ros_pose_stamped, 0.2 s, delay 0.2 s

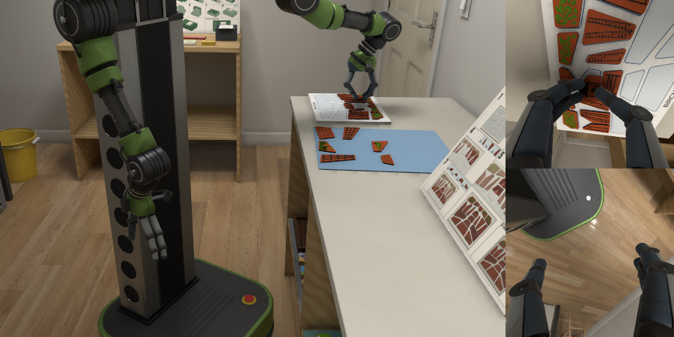R 57 -218 651, 12 -9 -99, 94 -32 14, 126, tips 0 -75 146, 12 74 147, -12 74 147. L 302 597 872, 4 5 -100, -86 -50 -6, 15, tips 0 16 144, 12 -16 146, -12 -17 146. Base. Camera 804 -941 1347, -46 77 -43, 85 52 1
right_pose: {position: {x: 0.0574, y: -0.2179, z: 0.6505}, orientation: {x: 0.811, y: 0.580, z: 0.022, w: 0.071}}
right_gripper: {position: 0.1261}
right_thumb: {thumb_x: 0.0000, thumb_y: -0.0749, thumb_z: 0.1456}
right_index: {index_x: 0.0115, index_y: 0.0737, index_z: 0.1467}
right_middle: {middle_x: -0.0115, middle_y: 0.0737, middle_z: 0.1467}
left_pose: {position: {x: 0.3025, y: 0.5975, z: 0.8715}, orientation: {x: -0.867, y: 0.497, z: -0.003, w: 0.034}}
left_gripper: {position: 0.0152}
left_thumb: {thumb_x: 0.0000, thumb_y: 0.0157, thumb_z: 0.1440}
left_index: {index_x: 0.0115, index_y: -0.0158, index_z: 0.1460}
left_middle: {middle_x: -0.0115, middle_y: -0.0173, middle_z: 0.1459}
base: {forward: 0.0000, left: 0.0000, turn_left: 0.000}

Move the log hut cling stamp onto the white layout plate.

right_pose: {position: {x: 0.0575, y: -0.2181, z: 0.6505}, orientation: {x: 0.811, y: 0.580, z: 0.022, w: 0.070}}
right_index: {index_x: 0.0115, index_y: 0.0736, index_z: 0.1468}
right_middle: {middle_x: -0.0115, middle_y: 0.0736, middle_z: 0.1468}
left_pose: {position: {x: 0.3035, y: 0.5981, z: 0.8644}, orientation: {x: -0.870, y: 0.493, z: 0.000, w: 0.018}}
left_gripper: {position: 0.0003}
left_thumb: {thumb_x: 0.0000, thumb_y: 0.0117, thumb_z: 0.1431}
left_index: {index_x: 0.0115, index_y: -0.0128, index_z: 0.1450}
left_middle: {middle_x: -0.0115, middle_y: -0.0143, middle_z: 0.1448}
